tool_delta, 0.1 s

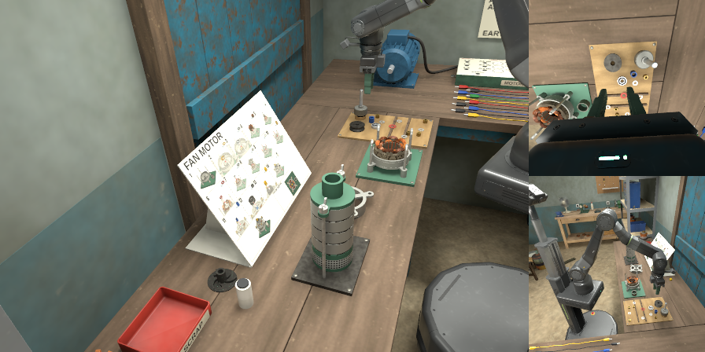R 307 562 1328, 0 100 0, 37 0 93, 36. Base. Camera 726, -5 56 83, 100 9 0

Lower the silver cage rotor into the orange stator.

R521543498500500502500 B500500500
